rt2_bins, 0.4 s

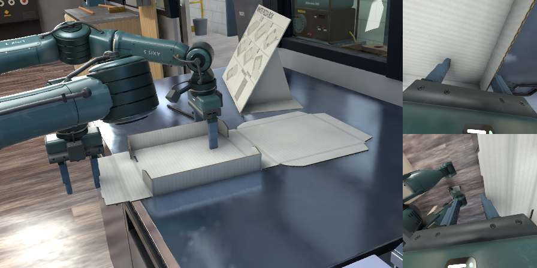R 297 68 902, 0 0 -100, 100 -7 0, 49. L 622 128 917, 2 4 -100, 6 100 4, 86. Camera 241 -775 1339, 35 85 -39, 91 -40 -7

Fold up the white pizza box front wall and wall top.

0 137 127 156 136 127 128 139 128 128 128 128 128 128 55
